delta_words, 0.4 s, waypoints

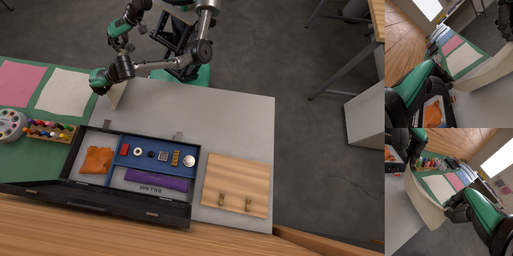R -304 683 622, -18 98 -5, -94 -19 -28, 0, tips 16 44 123, 22 56 126, 5 55 124, -13 50 121, -28 52 109. L -335 684 430, -17 98 2, 96 17 -21, 0, tips 12 -43 123, 22 -48 125, 2 -48 126, -12 -47 122, -27 -49 110. Base. Camera 1687, 1 94 35, 100 -1 0

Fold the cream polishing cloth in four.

R right 31 down 20 near 6 tipaway 0t501509497i499492497m499499499r500500500l500500500 L right 31 down 20 near 5 tipaway 0t507474487i497517492m503509495r500499500l500500500 B500500500
